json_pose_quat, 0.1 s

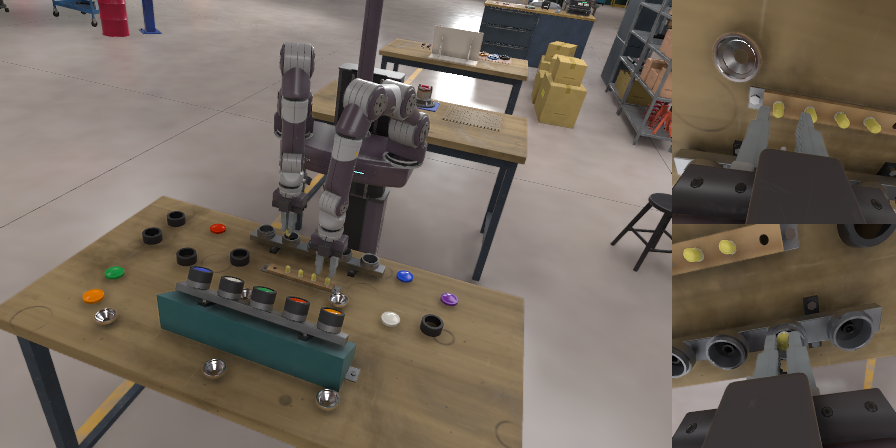R 307 -84 953, 0 0 -100, 0 -100 0, 12. L 412 83 916, 1 0 -100, 0 -100 0, 30. Base. Camera 1452 397 1752, -82 -24 -53, -33 94 10
{"right": {"position": [0.307, -0.084, 0.953], "rotation": [0.000, -1.000, 0.000, 0.000], "gripper": 0.012}, "left": {"position": [0.412, 0.083, 0.916], "rotation": [0.001, 1.000, 0.000, 0.004], "gripper": 0.030}, "base": [0.000, 0.000, 0.000]}

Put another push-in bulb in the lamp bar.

{"right": {"position": [0.305, -0.084, 0.951], "gripper": 0.000}, "left": {"position": [0.411, 0.083, 0.915]}}
